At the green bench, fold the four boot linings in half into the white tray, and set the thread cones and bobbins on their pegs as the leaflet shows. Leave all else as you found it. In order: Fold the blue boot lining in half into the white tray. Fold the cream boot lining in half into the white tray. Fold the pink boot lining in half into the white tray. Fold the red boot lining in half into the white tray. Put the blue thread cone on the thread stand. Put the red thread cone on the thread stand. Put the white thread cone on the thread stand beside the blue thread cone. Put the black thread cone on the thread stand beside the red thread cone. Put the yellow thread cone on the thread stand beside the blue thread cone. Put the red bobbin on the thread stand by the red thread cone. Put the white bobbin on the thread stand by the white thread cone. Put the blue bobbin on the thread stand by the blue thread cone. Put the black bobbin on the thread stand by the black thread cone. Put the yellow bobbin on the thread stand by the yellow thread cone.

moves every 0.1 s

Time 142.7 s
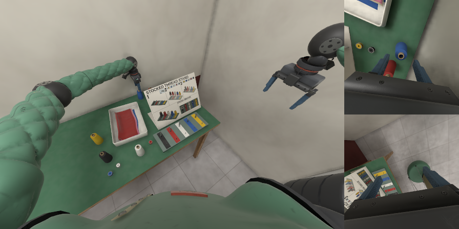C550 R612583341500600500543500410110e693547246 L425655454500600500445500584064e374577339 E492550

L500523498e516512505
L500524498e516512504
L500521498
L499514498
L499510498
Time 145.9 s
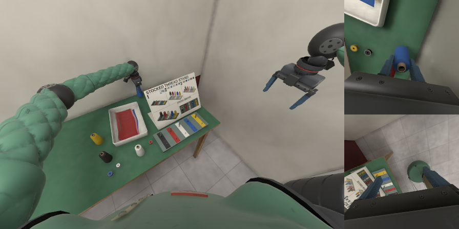C550 R612583341500600500543500410110e693547245 L425660454500600500445500584041e375579339 E492550

L504451496e499479504
L507450493e499479504
L511450490e499480503
L515452487e500481503
L517453485e500482502
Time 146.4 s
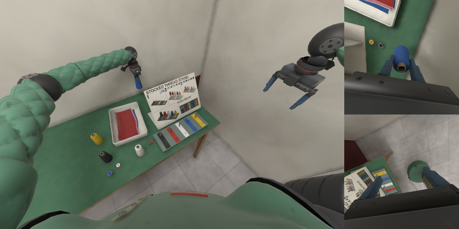C550 R612583341500600500543500410110e693547245 L430635450500600500445500584041e369567339 E492550

L517453485e502482504
L517455485e503484503
L519454485e505484504
L520456484e507483506
L521458483e507485505
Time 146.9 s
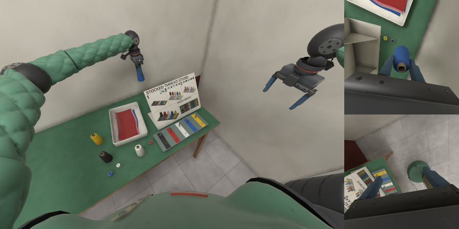C550 R612583341500600500543500410110e693547245 L441610443500600500445500584041e367556338 E492550

L524460481e508486505
L528463478e509485506
Re500502508 L531468475
L533473474
L536476473
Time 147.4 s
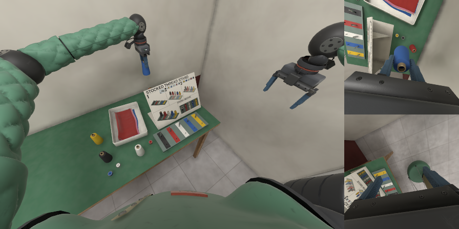C550 R612583342500600500543500410110e692547246 L456592431500600500445499584041e368547340 E492550

L537487471
L538489471
L540494470
L540498470
L540501469
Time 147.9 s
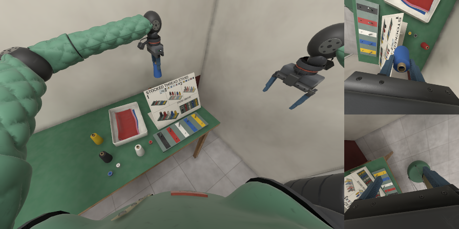C550 R612583342500600500543500410110e692547246 L478588416500600500445500584041e374547343 E492550

L539503470
L539507470e523505511
L538511471e524505511
L538515471
L536519473
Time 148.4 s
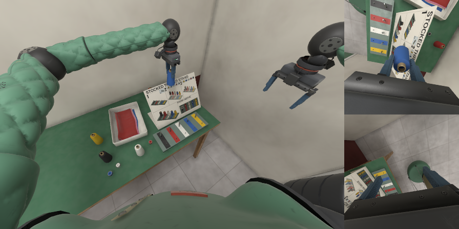C550 R611582342500600500543500410110e692547246 L499593401500600500445500584041e384549348 E492550

L534524474
L532528476
L530532477
L529534479
L526535480e525520506
